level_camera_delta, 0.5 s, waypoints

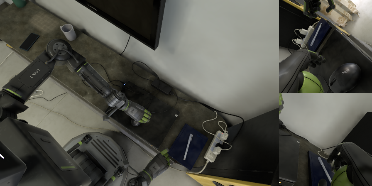R 121 939 46, 42 83 38, 62 -56 54, 24, tips 17 20 106, 16 74 108, 6 43 75, -10 40 66, -22 39 60. L -4 930 252, 20 94 26, -78 0 63, 96, tips 15 9 124, 21 -101 125, 4 -104 125, -12 -104 122, -28 -103 103. Camera 1029, 0 93 38, 100 0 0

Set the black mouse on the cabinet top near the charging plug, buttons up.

R500500500500500500501t499500500i500500500m500499499r499500500l500500500 L500540499500504500483t500490501i500506500m500504500r500506500l501504502
